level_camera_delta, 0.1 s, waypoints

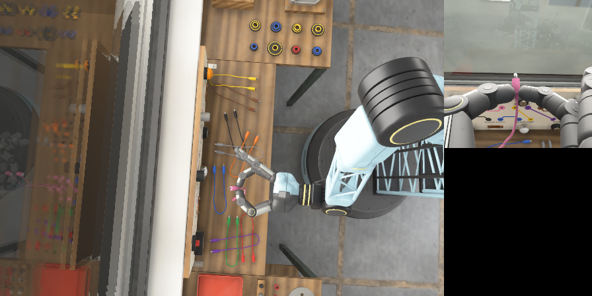R 51 1083 -20, -98 20 10, 10 0 99, 4, tips 0 -16 158, 30 105 172, 0 11 161, -30 94 177. Base. Camera 1467, 1 100 9, 100 -1 0

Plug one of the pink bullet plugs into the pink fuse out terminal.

R519518489501500502496t500520486i500502499m500471478r500501499 B500500500
